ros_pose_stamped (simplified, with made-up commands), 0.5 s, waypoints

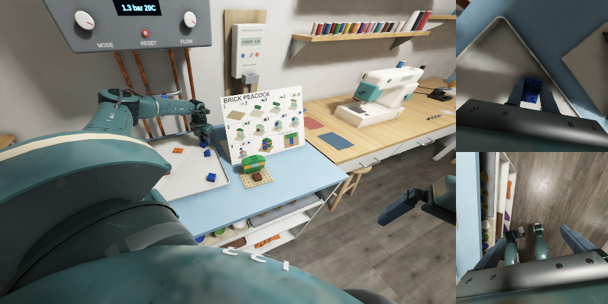R 394 -135 1008, 0 0 -100, 0 -100 0, 110. L 472 577 801, 14 3 -99, 18 -98 0, 31. Base. Head 43 42. Camera 90 57 1300, 54 51 -67, 68 -73 0
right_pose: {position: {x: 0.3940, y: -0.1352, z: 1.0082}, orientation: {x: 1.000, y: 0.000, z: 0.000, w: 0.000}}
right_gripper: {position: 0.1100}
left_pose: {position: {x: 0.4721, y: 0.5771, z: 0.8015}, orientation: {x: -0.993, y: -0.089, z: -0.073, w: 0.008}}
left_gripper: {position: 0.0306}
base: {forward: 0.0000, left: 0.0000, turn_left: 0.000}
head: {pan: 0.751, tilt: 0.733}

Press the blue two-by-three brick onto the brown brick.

left_pose: {position: {x: 0.4517, y: 0.5523, z: 0.8761}, orientation: {x: -0.994, y: -0.087, z: -0.071, w: 0.005}}
left_gripper: {position: 0.0011}
base: {forward: 0.0004, left: 0.0000, turn_left: 0.000}
head: {pan: 0.748, tilt: 0.733}
